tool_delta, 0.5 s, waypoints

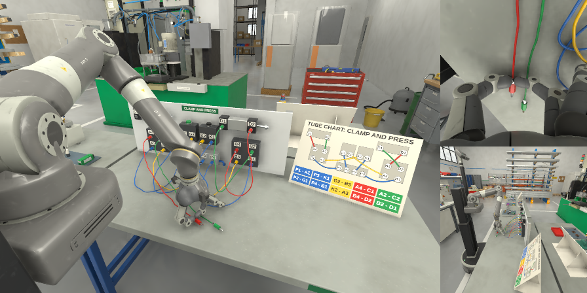R -103 601 595, 2 100 2, 69 -3 72, 3, tips 0 -15 158, 30 121 161, 0 11 160, -30 118 163. Base. Camera 1392, -1 45 89, 100 2 0

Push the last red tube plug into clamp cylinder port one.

R506502429500500500497t500508496i500485510m500489494r500492506 B500500500
